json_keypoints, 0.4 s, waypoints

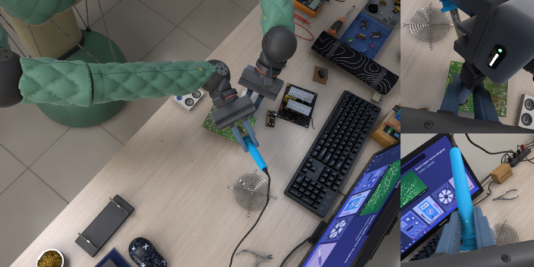R 1016 -2 194, 93 -30 -20, -35 -89 -30, 19. L 936 93 147, 16 -54 -82, -96 -27 -1, 18. Base. Camera 1111 -373 1036, -23 33 -92, 72 69 7
{"right": {"points": [904.1, 33.6, 218.7, 1022.9, 15.4, 200.4, 1009.3, -19.4, 188.5]}, "left": {"points": [916.4, 158.0, 245.6, 917.4, 87.7, 146.6, 953.9, 98.1, 146.8]}, "base": [0.0, 0.0, 0.000]}

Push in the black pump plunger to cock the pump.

{"right": {"points": [902.9, 29.2, 228.5, 1018.6, 2.2, 208.6, 1011.5, -16.1, 202.6]}, "left": {"points": [915.8, 156.6, 249.4, 925.6, 88.2, 150.7, 945.3, 93.8, 150.9]}, "base": [0.0, 0.1, 0.000]}
